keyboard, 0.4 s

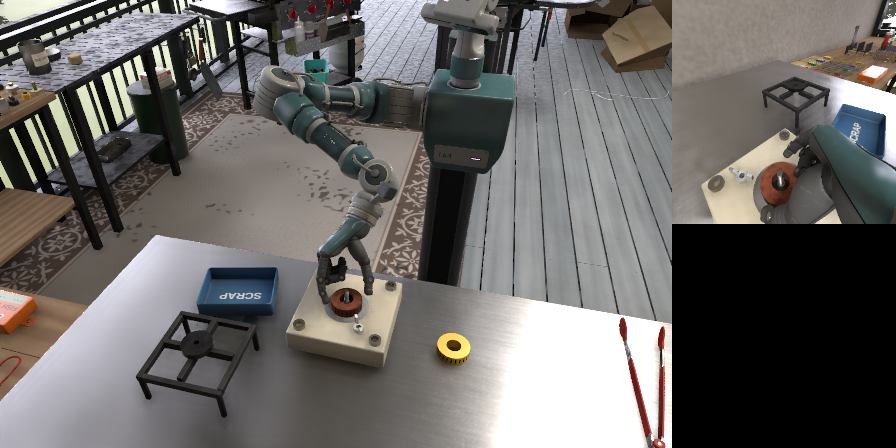R -1 653 666, 15 79 -59, -97 0 -25, 44, tips 15 6 124, 15 88 126, 6 43 74, -10 40 66, -22 39 60. Base. Camera 736, -2 60 80, 100 3 0

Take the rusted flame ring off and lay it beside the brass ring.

> f13
